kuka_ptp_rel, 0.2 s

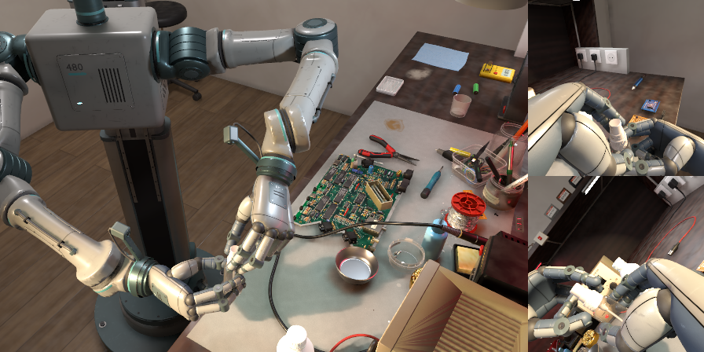R joints 64 -2 108 53 -12 -22 -7, 608 290 110, -28 96 5, 96 28 0, 23, tips 16 28 122, 23 67 123, 7 66 122, -8 29 65, -17 31 56. L joints 148 80 33 107 87 34 -143, 604 293 149, 28 -55 -79, -96 -21 -19, 30, tips 15 -25 121, 24 -70 123, 7 -70 123, -9 -31 79, -18 -32 70. Torso joints 733. Camera 1054 306 694, -76 6 -65, 7 100 0

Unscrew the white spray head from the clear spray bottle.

R: GRIP(7.9)
L: PTP_REL {A1 -0.29, A2 -0.58, A3 0.08, A4 -0.80, A5 1.13, A6 1.08, A7 2.74}
